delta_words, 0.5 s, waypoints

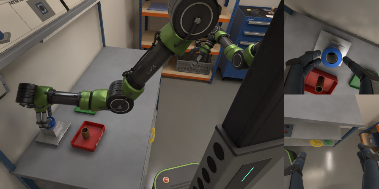R 374 672 1166, -53 79 30, 15 -26 95, 126, tips 0 -75 146, 12 74 147, -12 74 147. L -443 682 582, -9 100 -1, -11 0 99, 53, tips 0 36 145, 12 -35 147, -12 -33 147. Base. Camera 796, 1 66 75, 100 -2 0

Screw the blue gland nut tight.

R right 1 tipaway 0 L right 70 up 49 near 49 tipnear 2 cw 3 tipleft 23 open 37t500518501i500482500m500480500 B500500500
